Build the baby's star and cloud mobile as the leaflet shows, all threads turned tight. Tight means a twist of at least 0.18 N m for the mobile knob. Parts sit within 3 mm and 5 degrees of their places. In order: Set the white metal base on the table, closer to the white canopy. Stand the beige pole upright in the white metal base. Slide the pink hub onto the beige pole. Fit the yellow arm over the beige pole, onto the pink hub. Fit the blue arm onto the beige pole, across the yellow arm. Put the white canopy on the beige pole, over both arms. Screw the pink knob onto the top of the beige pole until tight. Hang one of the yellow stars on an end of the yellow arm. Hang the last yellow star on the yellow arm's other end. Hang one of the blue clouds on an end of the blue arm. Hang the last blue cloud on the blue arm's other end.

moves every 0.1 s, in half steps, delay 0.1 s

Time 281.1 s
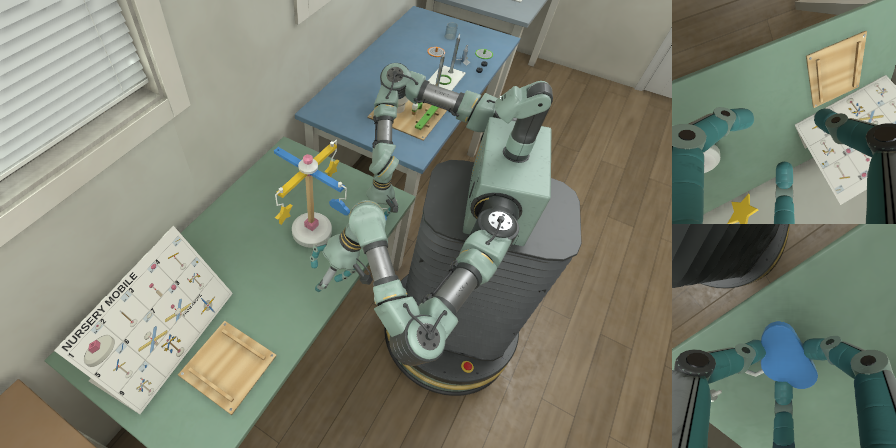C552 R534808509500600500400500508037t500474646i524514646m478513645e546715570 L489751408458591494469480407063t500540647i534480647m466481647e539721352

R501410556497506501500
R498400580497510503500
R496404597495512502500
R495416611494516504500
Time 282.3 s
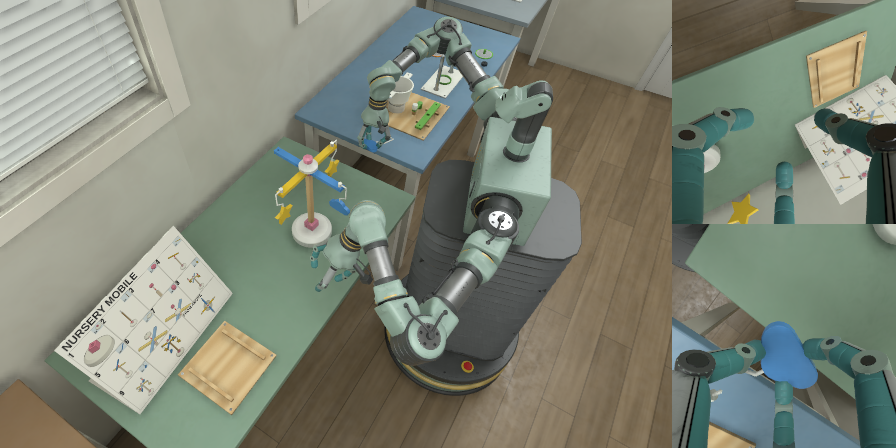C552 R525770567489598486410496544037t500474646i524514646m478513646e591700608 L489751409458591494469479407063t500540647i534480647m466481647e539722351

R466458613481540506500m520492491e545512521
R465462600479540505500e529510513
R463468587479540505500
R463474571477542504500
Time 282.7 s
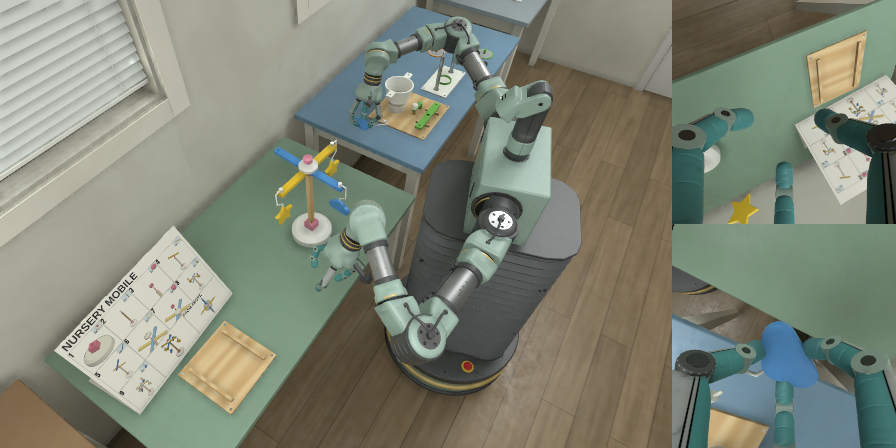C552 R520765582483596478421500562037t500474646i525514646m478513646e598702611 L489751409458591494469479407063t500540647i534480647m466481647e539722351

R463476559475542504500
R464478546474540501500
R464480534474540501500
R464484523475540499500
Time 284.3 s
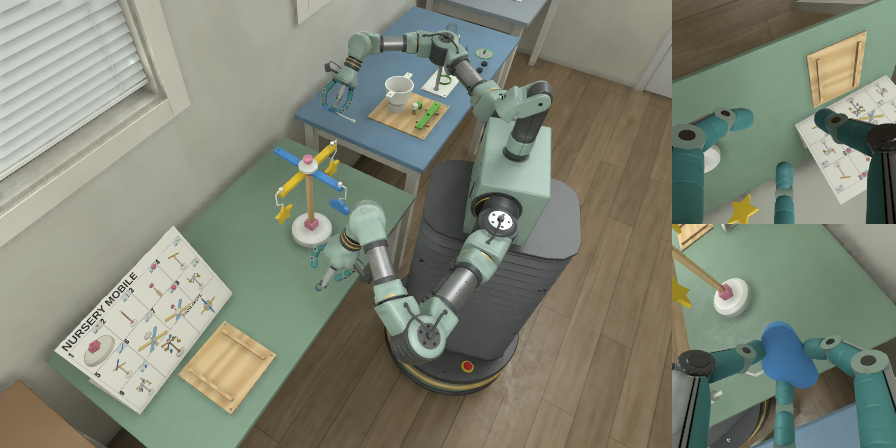C552 R492757585456570444498562579037t500474646i525514646m478513646e589714610 L489751409458591494469479407063t500540647i534480647m466481647e539722351

R469496458464530489500
R467498456464528489500
R468498454462526488500
R467498451462526488500
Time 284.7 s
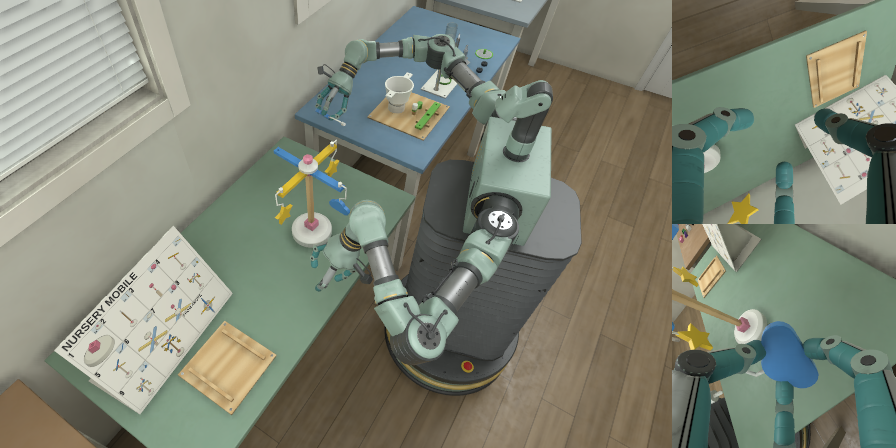C552 R486757577450561438516577562037t500474646i525514646m478513645e586716609 L489751409458591494469479407063t500540647i534480647m466481647e539722351

R469498450461526485500
R470498448461524485500
R469498446461522485500
R470500444461520485500t501514494i477487489m518491492
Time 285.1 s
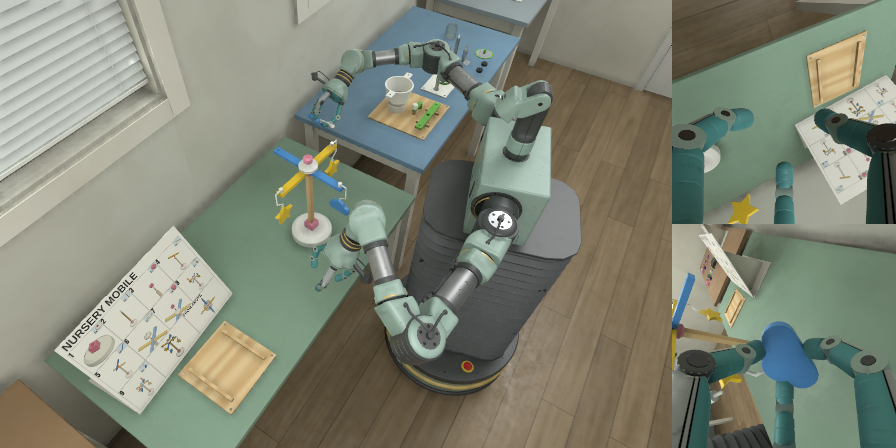C552 R480757568446550432531587539037t500474646i525514646m478513645e583721608 L489751409458591494469479407063t500540647i534480647m466481647e539722351

R470500442461520485500
R471498440459518483500
R471500440458518482500
R471498440458516482500e471526481
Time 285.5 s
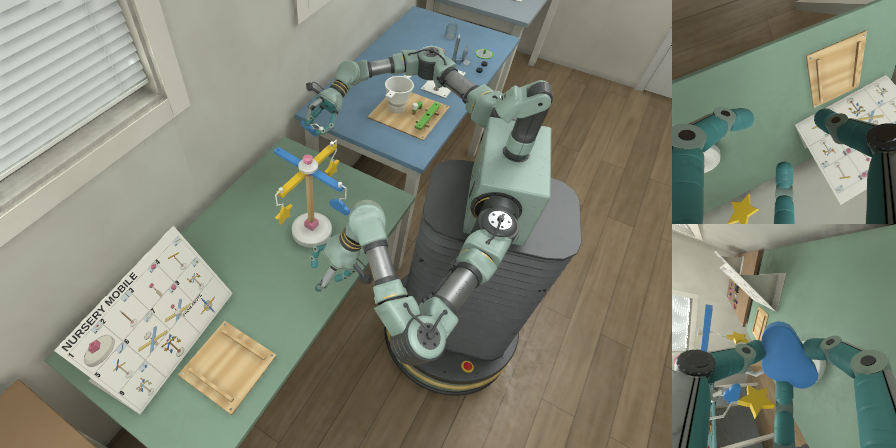C552 R474757558442539428543589513037t500474646i524514646m478513646e579725606 L489751409458591494469479407063t500540647i534480647m466481647e539721351

R472500438458516482500
R473500436459514483500
R473502436458512482500
R474500437458512482500
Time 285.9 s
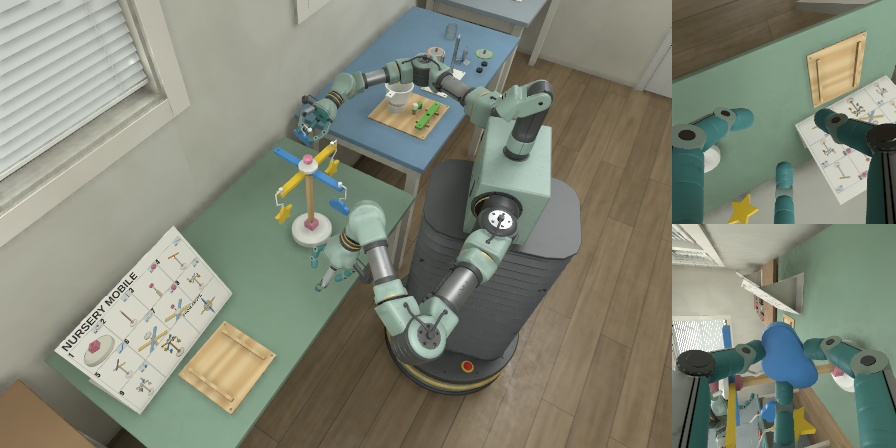C552 R469757547440527425553584487037t500474646i524514646m478513646e574730602 L489751409458591494469479407063t500540647i534480647m466481647e539721351

R474500437458510482500
R474500437458508482500
R474500437456508481500
R476502438456506479500
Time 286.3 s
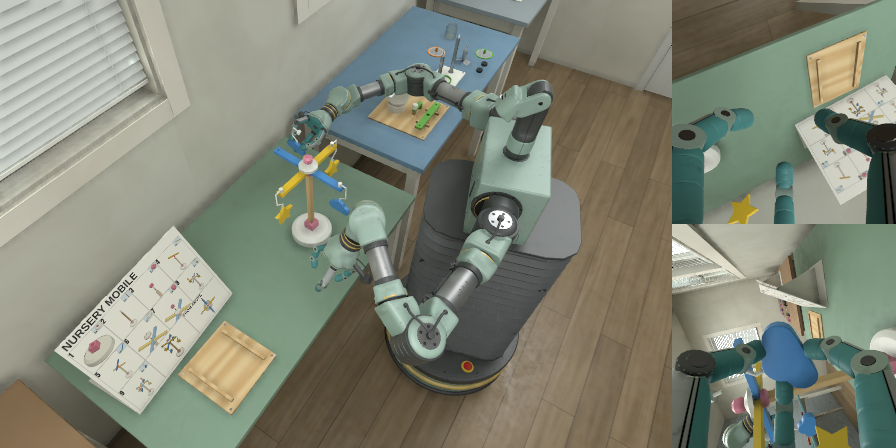C552 R464757536438514423561571464037t500474646i524514646m478513646e569738597 L489751409458591494469479407063t500540647i534480647m466481647e539721351

R476502438458504480500
R474500437463502484500
R470498438470502489500
R469498441481502493500
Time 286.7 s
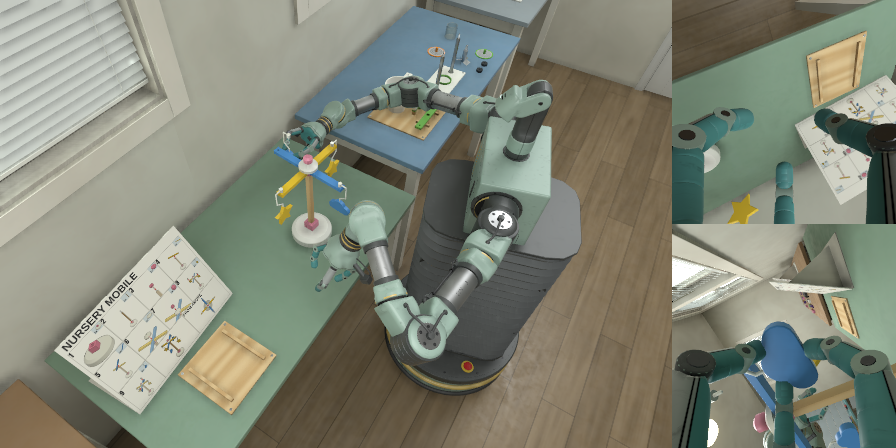C552 R459757525437503422567554449037t500474646i524514646m478513646e563745590 L489751408458591494469479407063t500540647i534480647m466481647e539721351

R469498450
R475496463
R483498477
R492496488
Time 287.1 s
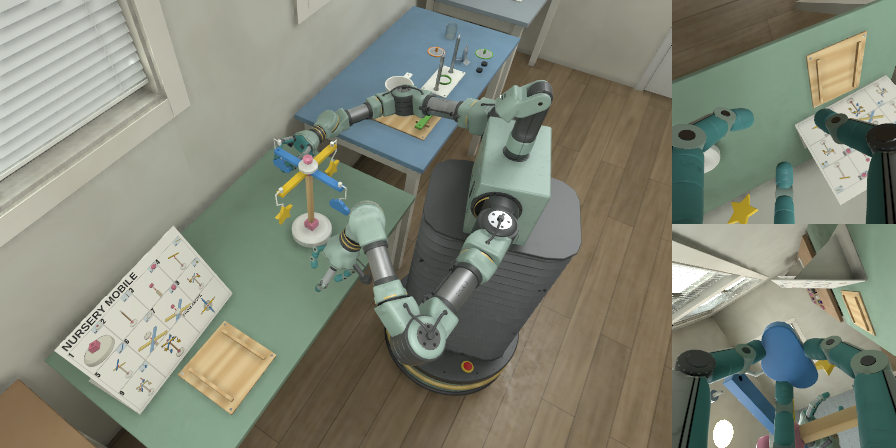C552 R454757517437501422567551446037t500474646i524514646m478513646e558747584 L489751408458591494469480407063t500540647i534480647m466481647e539721351

hold
R503496499t501514494i477487488m517492492
Rt501514494
Rt501514494
Rt501514495
R504498501t501514495
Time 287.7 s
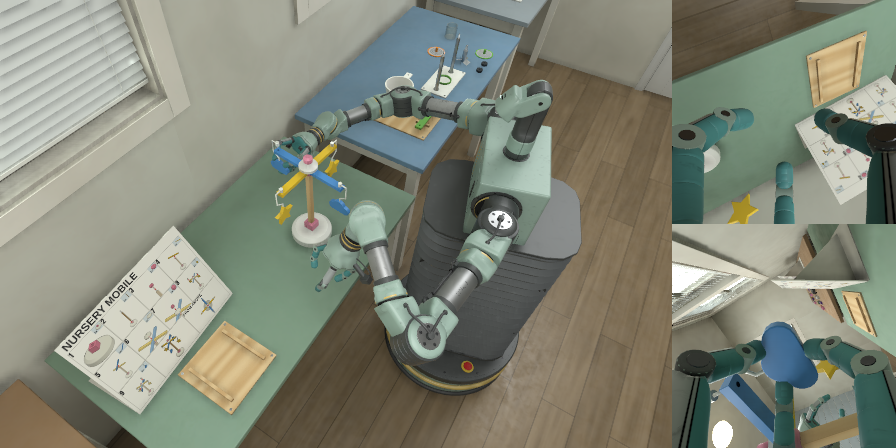C552 R453757517437501422567551446037t500474646i524514646m478513646e557747583 L489751408458591494469479407063t500540647i534480647m466481647e539721351

R504500501498498499500t501514495m517492493
R504504500t501514494
R505506498496498499500t501514494
R504508500
R504510501
